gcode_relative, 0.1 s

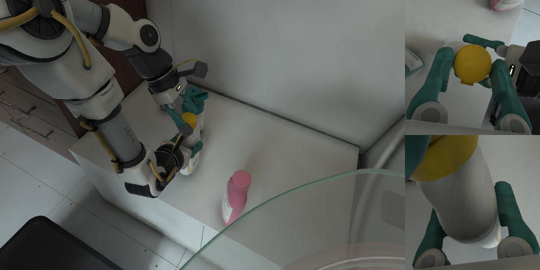R 532 -209 141, 89 3 -45, 3 -100 0, 44. L 534 -204 237, 4 -50 -87, -100 -7 0, 38. Camera 215 -397 639, 56 26 -78, 47 -88 4

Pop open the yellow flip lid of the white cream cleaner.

T1 G91 G1 X0.0 Y0.0 Z0.0 A0.0 B0.0 C0.0 S34.5
T2 G91 G1 X0.9 Y-2.6 Z2.1 A0.0 B0.0 C0.0 S28.9
